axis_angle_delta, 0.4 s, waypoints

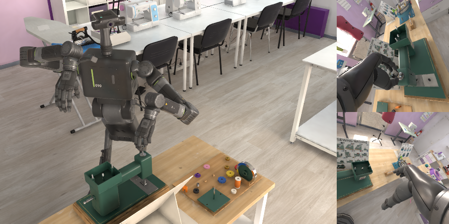R 504 9 535, 0 0 -100, 100 0 0, 96, tips 15 -12 123, 21 106 124, 4 106 125, -13 107 122, -28 104 102. L 458 293 299, 0 -1 -100, -96 27 0, 23, tips 15 -27 124, 24 -64 126, 6 -65 125, -10 -43 56, -22 -41 51. Base. Camera 1722 621 1280, -84 -14 -52, -16 99 -1

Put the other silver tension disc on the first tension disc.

right position: 0.0 0.0 0.0; rotation: -0.02 -0.99 -0.13 0.1; thumb: 0.0 0.0 0.0
left position: 0.0 0.0 -0.4; rotation: 0.99 0.16 -0.05 0.2; gripper: 0.7; thumb: 0.1 -0.8 -0.2; index: -0.1 0.7 -0.2; middle: 0.0 0.1 0.0; ring: 0.0 0.0 0.1; little: 0.1 0.0 0.1
base: 0.0 0.0 0.0
